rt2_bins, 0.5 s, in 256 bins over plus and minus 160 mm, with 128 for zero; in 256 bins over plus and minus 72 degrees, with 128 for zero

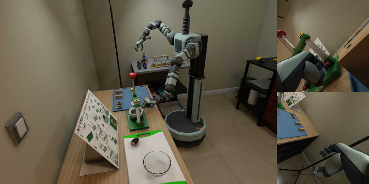R 466 -235 1153, 6 10 -99, 98 16 7, 40, tips 12 13 104, 20 66 105, 6 66 105, -8 34 55. L 665 482 876, 70 7 -71, -70 -9 -71, 0, tips 17 -37 67, 14 -40 105, 5 -37 63, -8 -33 56. Base. Camera 907 1468 1529, -20 -87 -45, -96 26 -7

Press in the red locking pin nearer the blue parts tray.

0 128 128 128 128 128 128 129 128 128 128 128 128 128 128 128 128 128 128 128 134 128 128 128 128 128 255 128 128 128 128 128 128 128 128 128 128 128 128 128 128 128
